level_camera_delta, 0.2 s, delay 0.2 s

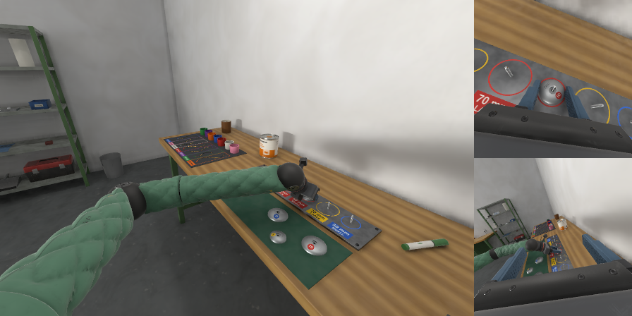R 496 153 321, -43 7 90, 90 11 42, 110. L 277 447 655, 54 67 51, 68 0 -73, 48. Camera 468, 0 41 91, 100 0 0

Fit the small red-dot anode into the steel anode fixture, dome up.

R500500500500500500500 L500500500500500500516
